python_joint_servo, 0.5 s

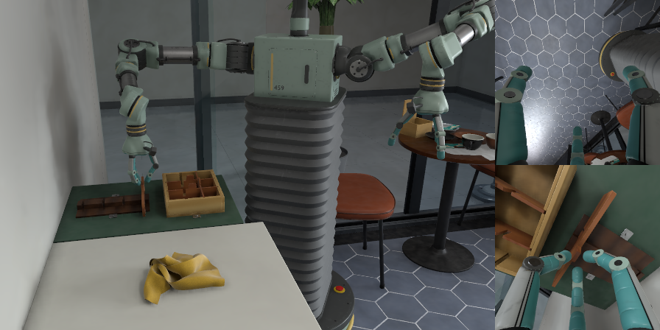R joints 101 64 -125 103 -112 76 -105, 443 -401 87, 0 0 -100, 53 -85 0, 23, tips 0 -19 147, 16 9 147, -17 10 147. L joints -11 117 4 121 -95 83 -82, 346 428 263, 0 0 -100, 0 -100 0, 142, tips 0 82 147, 71 -41 147, -71 -41 147. Torso joints 404. Base. Camera 1609 361 641, -89 -30 -35, -33 95 0
right.servo_j([1.761, 1.110, -2.182, 1.798, -1.955, 1.319, -1.831])
right.gripper.move(0.023)
right.move_thumb(0.000, -0.019, 0.147)
right.move_index(0.016, 0.009, 0.147)
right.move_middle(-0.017, 0.010, 0.147)
left.servo_j([-0.194, 2.037, 0.072, 2.116, -1.652, 1.449, -1.437])
left.gripper.move(0.142)
left.move_thumb(0.000, 0.082, 0.147)
left.move_index(0.071, -0.041, 0.147)
left.move_middle(-0.071, -0.041, 0.147)
torso.move(0.404)
base.move(0.000, 0.000, 0.000)

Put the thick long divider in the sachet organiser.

right.servo_j([1.693, 1.094, -2.176, 1.772, -1.965, 1.257, -1.801])
right.gripper.move(0.007)
right.move_thumb(0.000, -0.014, 0.146)
right.move_index(0.012, 0.006, 0.146)
right.move_middle(-0.008, 0.005, 0.146)
